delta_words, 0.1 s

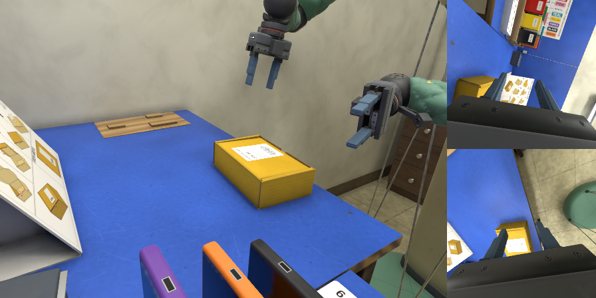R 105 151 810, -19 98 -10, 88 21 43, 60. L 259 177 527, -68 17 -71, -12 -98 -13, 60. Base. Camera 1145, 1 40 92, 100 -3 0

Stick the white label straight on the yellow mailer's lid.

R right 1 up 1 near 1 tipaway 0 L right 1 near 1 tipaway 0 B500500500
